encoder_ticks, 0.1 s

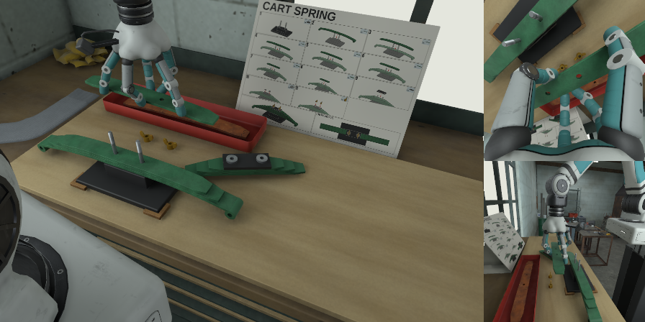R joints -29 28 108 0 44 21, 511 251 167, 1 1 -100, 99 14 1, 33, tips 0 -30 146, 90 -31 144, 11 19 145, -12 18 146, -91 -31 144. Torso joints 766. Base. Camera 62 -237 546, 65 38 -66, 52 -85 2
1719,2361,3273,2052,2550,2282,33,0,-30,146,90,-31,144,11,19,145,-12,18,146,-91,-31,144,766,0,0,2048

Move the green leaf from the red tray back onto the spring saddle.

1696,2269,3392,2054,2529,2303,18,0,-10,136,89,-29,145,9,4,138,-9,2,138,-89,-29,145,766,0,0,2048
